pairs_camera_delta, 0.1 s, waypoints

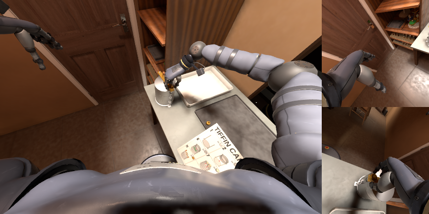R 60 -114 615, 0 51 86, -98 17 -10, 17, tips 14 23 124, 18 67 125, 7 45 69, -10 42 62, -22 40 56. L -403 -188 391, 0 51 86, 1 86 -51, 96, tips 15 12 123, 21 -106 124, 4 -106 125, -13 -107 122, -28 -104 102. Base. Camera 1485, 0 -51 -86

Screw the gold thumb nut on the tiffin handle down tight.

R: position x=+0 y=+0 z=+0 rotation rx=+0.1 ry=+0.3 rz=+0.9 grip=-8 thumb thumb_x=-14 thumb_y=+6 thumb_z=+0 index index_x=+14 index_y=-6 index_z=+0 middle middle_x=+0 middle_y=+0 middle_z=-1 ring ring_x=+0 ring_y=+0 ring_z=-1 little little_x=+0 little_y=+0 little_z=+0 | L: position x=+0 y=+0 z=+0 | base forward=+0 left=+0 turn_left=+0.0
